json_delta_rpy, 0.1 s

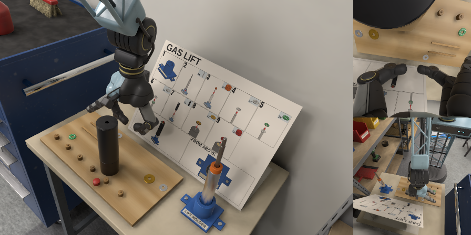R 776 -55 846, 0 1 -100, -21 98 1, 23, tips 0 -24 158, 30 125 157, 0 22 160, -30 125 157. Camera 414 -522 1393, 58 49 -65, 71 -69 11

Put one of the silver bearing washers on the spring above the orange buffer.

{"arm": {"position": {"x": -2.5, "y": 14.6, "z": -10.7}, "rotation": {"roll": -0.1, "pitch": 0.0, "yaw": -0.4}}}
